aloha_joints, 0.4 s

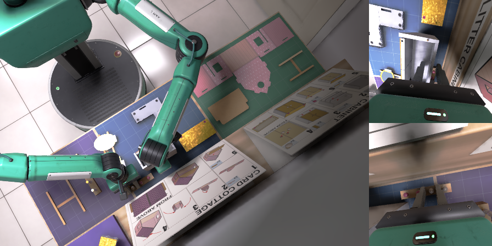R joints 105 12 -127 84 -98 50 -102, 714 -39 37, 42 1 -91, 1 -100 0, 28. L joints 86 24 -81 78 -95 96 -37, 683 110 125, 0 0 -100, 100 0 0, 30. Torso joints 564. Base. Camera 821 137 1288, -17 10 -98, 53 85 0
[1.499, 0.415, -1.421, 1.359, -1.665, 1.675, -0.639, 0.27, 1.828, 0.206, -2.214, 1.471, -1.716, 0.878, -1.778, 0.25, 0.564, 0.000, 0.000, 0.000]

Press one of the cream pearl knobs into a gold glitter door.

[1.498, 0.419, -1.420, 1.367, -1.667, 1.669, -0.635, 0.04, 1.830, 0.204, -2.218, 1.476, -1.726, 0.879, -1.767, 0.04, 0.564, 0.000, 0.000, 0.000]
